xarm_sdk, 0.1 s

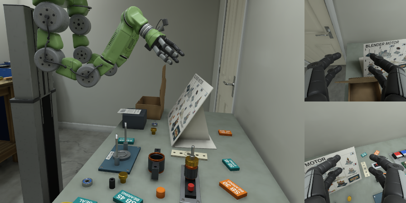R 591 -259 374, 73 -32 -60, -41 -91 0, 70, tips 18 -43 147, 18 43 146, -18 43 146, -18 -43 146. L 610 190 373, 77 -19 -61, -24 -97 0, 70, tips 18 43 146, 18 -43 147, -18 -43 147, -18 43 146. Base. Camera 474 -1178 432, 3 97 -26, 100 -2 3
right.set_servo_cartesian([590.8, -259.5, 374.0, -179.7, -52.9, -24.2])
right.set_gripper_position(473)
right.move_thumb(18.4, -43.4, 146.8)
right.move_index(18.4, 42.8, 146.4)
right.move_middle(-18.4, 42.8, 146.4)
right.move_ring(-18.4, -42.8, 146.4)
left.set_servo_cartesian([609.7, 190.4, 372.8, 180.0, -52.7, -13.9])
left.set_gripper_position(470)
left.move_thumb(18.4, 42.9, 146.5)
left.move_index(18.4, -42.8, 146.6)
left.move_middle(-18.4, -42.8, 146.6)
left.move_ring(-18.4, 42.8, 146.5)
base.move(0.0, 0.0, 0.0)

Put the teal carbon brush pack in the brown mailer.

right.set_servo_cartesian([584.0, -266.9, 371.4, -179.6, -53.0, -24.3])
right.set_gripper_position(476)
right.move_index(18.4, 43.2, 146.4)
right.move_middle(-18.4, 43.2, 146.4)
right.move_ring(-18.4, -43.2, 146.4)
left.set_servo_cartesian([603.0, 183.0, 371.0, 180.1, -52.8, -14.0])
left.set_gripper_position(486)
left.move_thumb(18.4, 45.0, 146.5)
left.move_index(18.4, -44.8, 146.6)
left.move_middle(-18.4, -44.8, 146.6)
left.move_ring(-18.4, 44.8, 146.5)
